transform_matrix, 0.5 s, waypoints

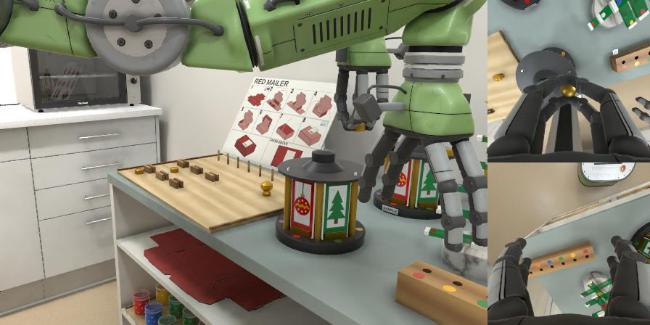R 484 -332 176, 0 0 -100, 0 100 0, 126, tips 18 -74 147, 18 74 147, -18 74 147, -18 -74 147. L 578 -74 234, 0 0 -100, -8 -100 0, 0, tips 18 5 145, 18 -4 146, -18 -5 146, -18 4 146. Base. Camera 135 -702 353, 33 91 -25, 94 -34 1
right matrix: -1.000 0.000 -0.002 0.484 0.000 1.000 0.001 -0.332 0.002 0.001 -1.000 0.176; gripper: 0.126; thumb: 0.018 -0.074 0.147; index: 0.018 0.074 0.147; middle: -0.018 0.074 0.147; ring: -0.018 -0.074 0.147
left matrix: 0.997 -0.080 -0.003 0.578 -0.080 -0.997 -0.001 -0.074 -0.003 0.001 -1.000 0.234; gripper: 0.000; thumb: 0.018 0.005 0.145; index: 0.018 -0.004 0.146; middle: -0.018 -0.005 0.146; ring: -0.018 0.004 0.146
base: 0.000 0.000 0.000

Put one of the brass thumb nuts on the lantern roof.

right matrix: -1.000 0.000 -0.001 0.484 0.000 1.000 -0.001 -0.332 0.001 -0.001 -1.000 0.175
left matrix: 0.998 0.060 -0.002 0.579 0.060 -0.998 -0.002 -0.074 -0.002 0.002 -1.000 0.193; thumb: 0.018 -0.020 0.129; index: 0.018 0.032 0.119; middle: -0.018 0.031 0.119; ring: -0.018 -0.031 0.119
